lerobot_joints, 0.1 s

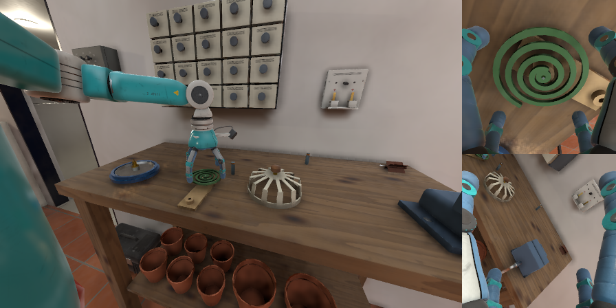R joints 10 44 26 137 106 -71 72, 344 -244 330, 43 88 -19, 90 -43 2, 126, tips 0 -73 123, 72 0 123, 0 72 123, -72 0 123. L joints 35 77 -42 109 -101 84 -40, 396 417 54, 0 0 -100, 23 -97 0, 114, tips 0 64 123, 64 0 124, 0 -64 123, -64 0 123. Torso joints 508. Base. Head 44 20. Camera 143 65 262, 68 65 -35, 69 -72 0
{"right_j1.pos": 9.8, "right_j2.pos": 44.2, "right_j3.pos": 26.5, "right_j4.pos": 137.4, "right_j5.pos": 105.7, "right_j6.pos": -70.5, "right_j7.pos": 71.6, "right_grip.pos": 100, "right_thumb_x.pos": 0.0, "right_thumb_y.pos": -72.6, "right_thumb_z.pos": 123.2, "right_index_x.pos": 72.4, "right_index_y.pos": 0.0, "right_index_z.pos": 123.3, "right_middle_x.pos": 0.0, "right_middle_y.pos": 72.4, "right_middle_z.pos": 123.3, "right_ring_x.pos": -72.4, "right_ring_y.pos": 0.0, "right_ring_z.pos": 123.3, "left_j1.pos": 35.1, "left_j2.pos": 76.9, "left_j3.pos": -41.9, "left_j4.pos": 109.3, "left_j5.pos": -100.5, "left_j6.pos": 84.5, "left_j7.pos": -39.5, "left_grip.pos": 90, "left_thumb_x.pos": 0.0, "left_thumb_y.pos": 63.5, "left_thumb_z.pos": 123.3, "left_index_x.pos": 63.5, "left_index_y.pos": 0.0, "left_index_z.pos": 123.5, "left_middle_x.pos": 0.0, "left_middle_y.pos": -63.6, "left_middle_z.pos": 123.2, "left_ring_x.pos": -63.5, "left_ring_y.pos": 0.0, "left_ring_z.pos": 123.2, "t1.pos": 507.9, "forward.pos": 0.0, "left.pos": 0.0, "turn_left.pos": 0.0, "pan.pos": 43.8, "tilt.pos": 20.2}

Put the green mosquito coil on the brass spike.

{"right_j1.pos": 9.8, "right_j2.pos": 44.2, "right_j3.pos": 26.5, "right_j4.pos": 137.4, "right_j5.pos": 105.7, "right_j6.pos": -70.5, "right_j7.pos": 71.6, "right_grip.pos": 100, "right_thumb_x.pos": 0.0, "right_thumb_y.pos": -72.5, "right_thumb_z.pos": 123.2, "right_index_x.pos": 72.3, "right_index_y.pos": 0.0, "right_index_z.pos": 123.3, "right_middle_x.pos": 0.0, "right_middle_y.pos": 72.3, "right_middle_z.pos": 123.3, "right_ring_x.pos": -72.3, "right_ring_y.pos": 0.0, "right_ring_z.pos": 123.3, "left_j1.pos": 34.4, "left_j2.pos": 76.0, "left_j3.pos": -42.6, "left_j4.pos": 108.5, "left_j5.pos": -101.8, "left_j6.pos": 83.5, "left_j7.pos": -40.0, "left_grip.pos": 90, "left_thumb_x.pos": 0.0, "left_thumb_y.pos": 64.2, "left_thumb_z.pos": 123.1, "left_index_x.pos": 63.8, "left_index_y.pos": 0.0, "left_index_z.pos": 123.4, "left_middle_x.pos": 0.0, "left_middle_y.pos": -64.0, "left_middle_z.pos": 123.1, "left_ring_x.pos": -63.9, "left_ring_y.pos": 0.0, "left_ring_z.pos": 123.1, "t1.pos": 507.9, "forward.pos": 0.0, "left.pos": 0.0, "turn_left.pos": 0.0, "pan.pos": 43.8, "tilt.pos": 20.2}
